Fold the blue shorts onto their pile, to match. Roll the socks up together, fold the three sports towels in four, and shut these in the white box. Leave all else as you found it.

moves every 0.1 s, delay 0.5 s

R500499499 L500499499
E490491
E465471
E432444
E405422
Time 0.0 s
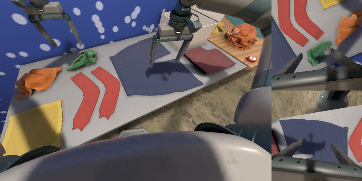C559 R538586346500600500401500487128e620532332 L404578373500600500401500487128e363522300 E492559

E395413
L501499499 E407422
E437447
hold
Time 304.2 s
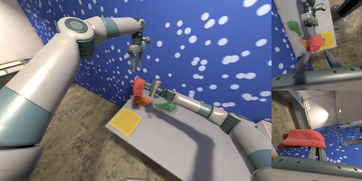C540 R505608405421500561532415542008e620603305 L502581405500600499438499421068e451517337 E503540

hold
hold
R499500499
hold
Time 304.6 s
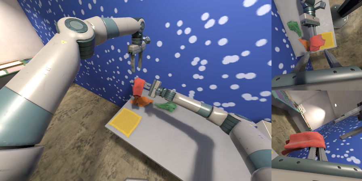C540 R505608405421500561536419546008e620603305 L502581405500600499438499421068e451517337 E503540

hold
hold
hold
hold
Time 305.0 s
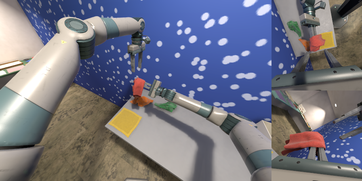C540 R505608405421500561536419546008e620603305 L502581405500600499438499421068e451517337 E503540

hold
hold
hold
hold
hold
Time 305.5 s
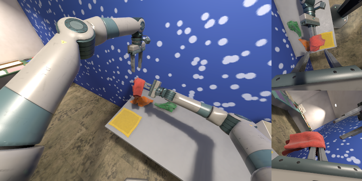C540 R505608406421500561535419546008e620603305 L502581405500600499438499421068e451517337 E503540

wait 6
R499499499486500511500
R499499499472500522500
R499499499463501529500
R499499498461501530500
R499499498460500531500
R499498498462500530500
R499498499468500525500
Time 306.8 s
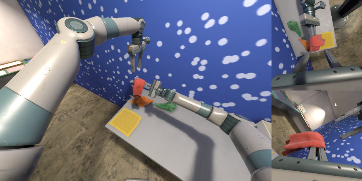C540 R505608406421500561541426553008e620603305 L502581405500600499438499421068e451517337 E503540

R498499498474500520500e503474512
R499498499481501515500e504470513
R500499498488501509500
R499499498494501504500
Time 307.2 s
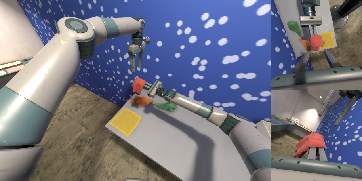C540 R505608406421500561560479577008e620602305 L502581405500600499438499421068e451517337 E503540

hold
hold
hold
hold
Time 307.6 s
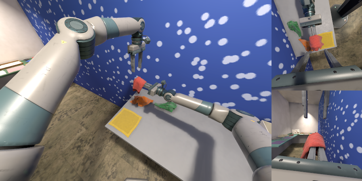C540 R506609406421500562561519577008e622595308 L502581405500600500438499421068e451517336 E503540

hold
R497498496
R497497496
R497497496
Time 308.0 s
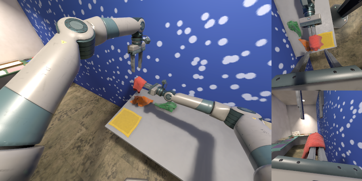C540 R506609406422500562561522577008e622594308 L502581405500600499438499421068e451517337 E503540

hold
hold
hold
hold
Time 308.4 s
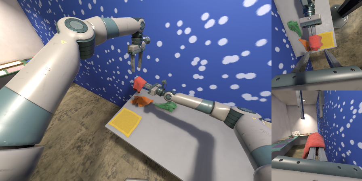C540 R506609406422500562561521577008e622595308 L502581405500600499438499421068e451517336 E503540

hold
hold
hold
hold
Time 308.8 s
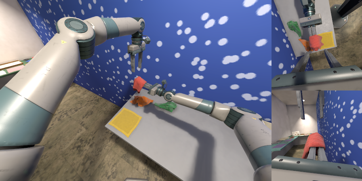C540 R506609406422500562561522577008e622595308 L502581405500600499438499421068e451517336 E503540

hold
hold
hold
hold
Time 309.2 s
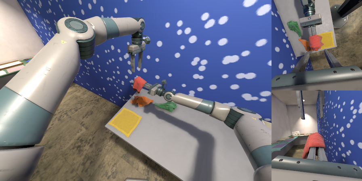C540 R506609406422500562561522577008e622595308 L502581405500600499438499421068e451517336 E503540

hold
hold
hold
hold
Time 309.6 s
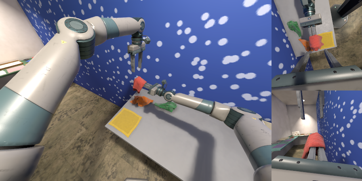C540 R506609406422500562561522577008e622595308 L502581405500600499438499421068e451517336 E503540

hold
hold
hold
hold
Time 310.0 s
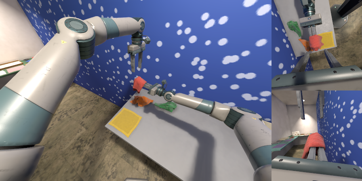C540 R506609406422500562561522577008e622595308 L502581405500600499438499421068e451517336 E503540

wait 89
L498508498501500500513
L498518498501500500526
L498528499
R497498497 L498533499500500499514
L499535499
L499534499
L499533498e503518506
L498531498500500500500
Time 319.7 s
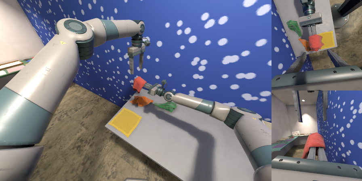C540 R506608406422500562561522577008e622595308 L502586406499600500438500421094e449519338 E503540

L499532497
L499532498
L499531499
L499527498
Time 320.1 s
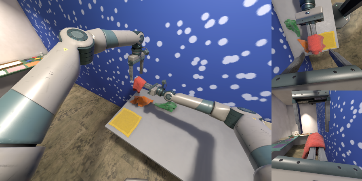C540 R506609406422500562561521577008e622595308 L502599406500600500438500421108e447525339 E503540

L499520498
L499514498500500500485
L499507499
L500502499500500500482
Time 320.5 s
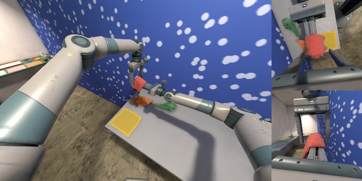C540 R506609406422500562561522577008e622595308 L502611406500600500438500421108e446531341 E503540

L501500500
L501499500501500500490
L501499501501500500490
L500498501500500500490
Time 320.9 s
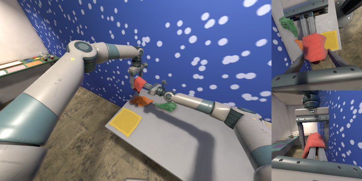C540 R506609406422500562561522577008e622595308 L502618406500600500438500421081e446535342 E503540

L500499501500500500490
L499499500500500500490
hold
L499499498
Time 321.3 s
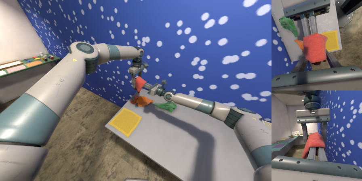C540 R506609406422500562561522577008e622595308 L503618407500600500438500421069e447535342 E503540

L499499498500500500490
L499499498500500500490
hold
hold
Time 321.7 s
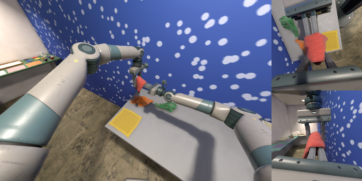C540 R506609406422500562561522577008e622595308 L503618407500600500438500421050e449536342 E503540

hold
L499499498501500499490
hold
R498498497500500500495
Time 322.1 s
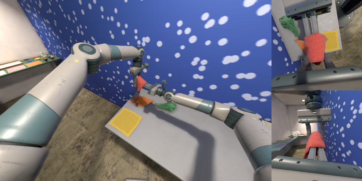C540 R506609406422500562561521577007e622595308 L503618407499600499438499421044e449536342 E503540

hold
L499499499500500500490
hold
hold
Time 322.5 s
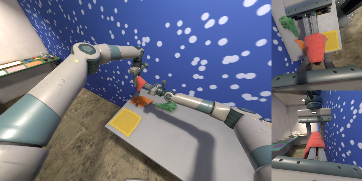C540 R506609406422500562561521577006e622595308 L503618407500600500438499421043e449536342 E503540

R497498497 L498499498
hold
hold
hold
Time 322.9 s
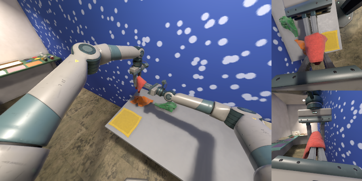C540 R506609406421500562561520577006e622595308 L503618407499600499438499421042e449537342 E503540

hold
hold
hold
hold
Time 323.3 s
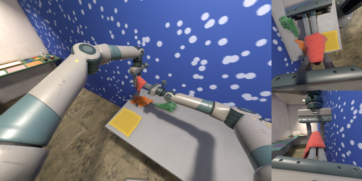C540 R506609406421500562561520577006e622595308 L503618407499600499438499421042e449536342 E503540

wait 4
R499497497
R500497496
R501497495
R501498495
R499498494 L500499498501501499490
L499499499501501499490
L499499499501500499490
L499499499500500500490
L499499498500500500490
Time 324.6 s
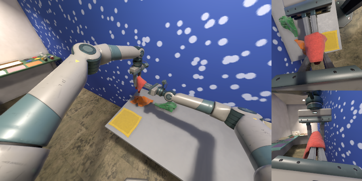C540 R507609405422500562561521577006e623594307 L503618407499600499438499421034e449536342 E503540

R496498496 L500499498500500500490e507502499
L500499498501499499490
L501498498501499499490
L500499498500500499490
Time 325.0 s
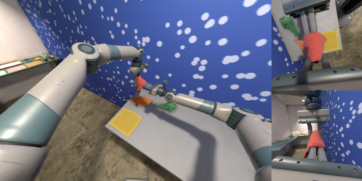C540 R507609405422500562561521577006e623594307 L503618407500600500438500422024e448536342 E503540

L500499499500500499490
hold
hold
hold
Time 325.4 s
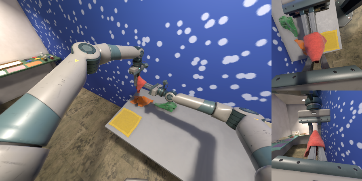C540 R507609405422500562561520577006e623594307 L503618407499600500438499422021e449535342 E503540

hold
hold
hold
hold
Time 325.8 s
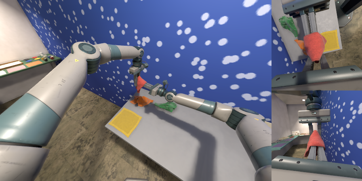C540 R507609405422501562561520577006e623594307 L503618407499600500438499422021e449536342 E503540

hold
R496498496499500501510
R496498496499500501508
L501499498501499499491
L501499498500499500491
L500499498500500500491
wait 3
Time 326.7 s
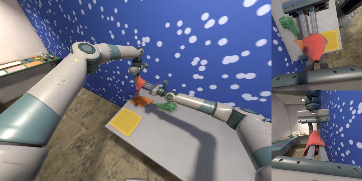C540 R508609405422500562561521576012e624594307 L502618407500600500438500422018e448535342 E503540

hold
R495498495
R497498495
R498498494
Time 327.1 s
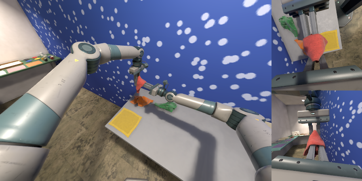C540 R508609405422500562561521576012e624594307 L502618407499600500438499422017e449535342 E503540

R499497492
R501498491 L500499499
R502498491
R503498491
R503497490
R503497491
R502498492
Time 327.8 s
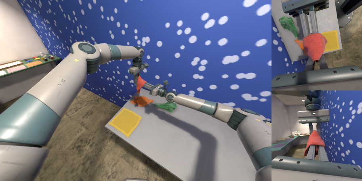C540 R509609404422500562561522576012e625594306 L503618407500600499437499422015e449535342 E503540

R501498493
R500498494
hold
hold
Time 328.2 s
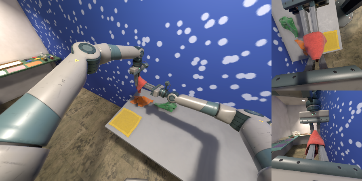C540 R511609402422500562561522576014e627594304 L503618407500600500438500422014e449536342 E503540

hold
hold
hold
hold
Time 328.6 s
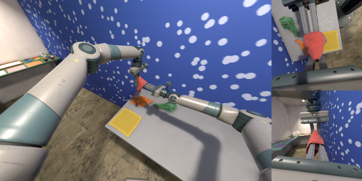C540 R512609401422500562561522577014e628594303 L503618407500600500438500422014e449536342 E503540

R499498496
R500498495
R501498494
R501498494
R501498494501500499500
R502498494
R502498493
R503498493
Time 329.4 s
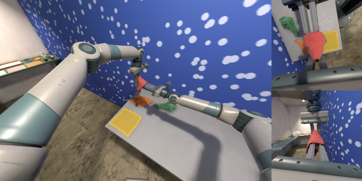C540 R512609400422500562561522577014e628594303 L503618407500600500438500422014e449536342 E503540

R503498493
R503498493
R502498493501500499500
R503498493e504493500
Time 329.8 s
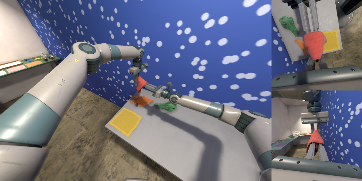C540 R514609399421500562561521577014e630594301 L503618407500600500438500422014e449536342 E503540

R504498492e504490501
R504498492e505488501
R504498492501500499500e505488501
R504498492e505487501
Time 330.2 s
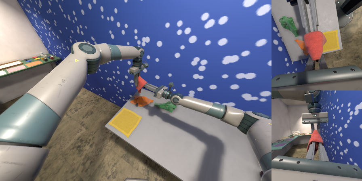C540 R516609398421500562561520577014e632593300 L503618407500600500438500422014e449536342 E503540

R506497492502500499500e505488500
R507498490502500498500e506491497
R508499489503500498500e507493495
R510499488504500497500
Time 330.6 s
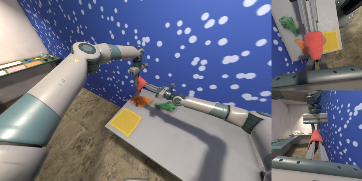C540 R518609396422501562561519577014e634590299 L503618407500600500438500422014e449536342 E503540

R510499488504500497500
R510498488504500497500
R508498490504500497500
R506499491
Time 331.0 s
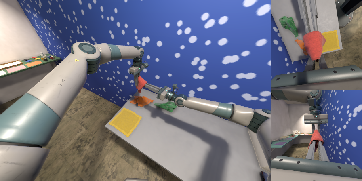C540 R521608393422501562561516577014e637586297 L503618407500600500438500422014e449536342 E503540

R503499494502500498500
R501499496501500499500
hold
hold
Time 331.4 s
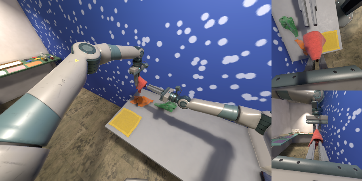C540 R525608390422500562562510578014e641585294 L503618407500600500438500422014e449536342 E503540

hold
hold
hold
R498499499
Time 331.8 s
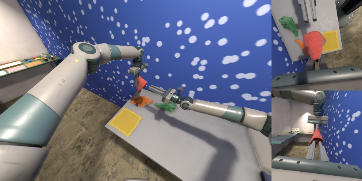C540 R527608388422500562562508578014e642585292 L503618407500600500438500422014e449536342 E503540

hold
hold
R498498499
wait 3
L493499495500501500500
L487499492500503500500
R498499498 L480498489500505500500
L477498487500506499500
L474498485500507499500
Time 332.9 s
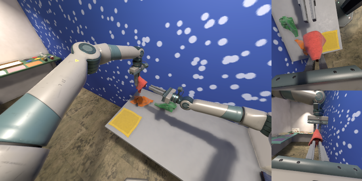C540 R527608389422500562562508578014e642584293 L503618407500600500438500422014e449536342 E503540

L473499484500507499500e471492498
L471499484500508500500
L470499483499508500500
L469499483499508500500
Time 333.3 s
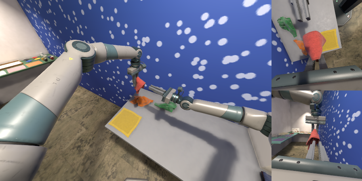C540 R527608389422500562562508578014e641584293 L497618405500600500434500425014e441533342 E503540

L469500483499508500500
L470499484500508500500
L472499485500508500500
L474499486500507500500e477498494
